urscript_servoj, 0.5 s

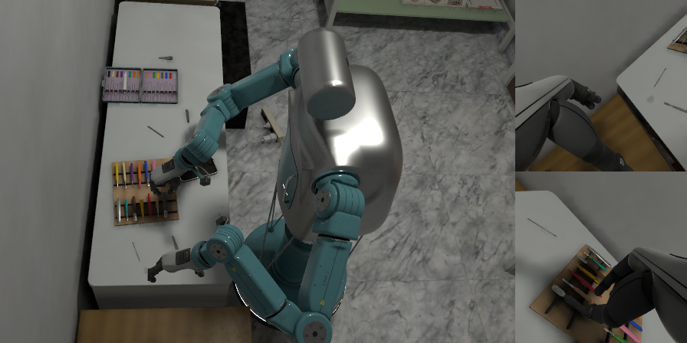R joints 58 6 -62 103 14 -99 60, 501 23 247, 0 0 -100, 100 9 0, 8, tips 15 31 124, 15 63 125, 6 44 74. L joints 34 60 -12 131 51 -91 40, 465 322 334, 0 0 -100, -100 0 0, 96, tips 15 12 123, 21 -106 124, 4 -106 125. Torso joints 256. Base. Camera 471 874 1598, -15 -56 -82, -99 9 13
servoj([1.0065, 0.1108, -1.0799, 1.7914, 0.2490, -1.7301, 1.0469]) # right
rq_move(234) # right
set_thumb([0.015, 0.031, 0.124]) # right
set_index([0.015, 0.063, 0.125]) # right
set_middle([0.006, 0.044, 0.074]) # right
servoj([0.5888, 1.0527, -0.2130, 2.2807, 0.8921, -1.5808, 0.7013]) # left
rq_move(0) # left
set_thumb([0.015, 0.012, 0.123]) # left
set_index([0.021, -0.106, 0.124]) # left
set_middle([0.004, -0.106, 0.125]) # left
set_torso([0.256])
set_base([0.000, 0.000, 0.0000])

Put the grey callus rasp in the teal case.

servoj([0.9722, 0.1055, -1.1065, 1.7622, 0.2136, -1.6842, 1.0603]) # right
set_index([0.015, 0.062, 0.125]) # right
set_base([0.000, 0.000, 0.0001])
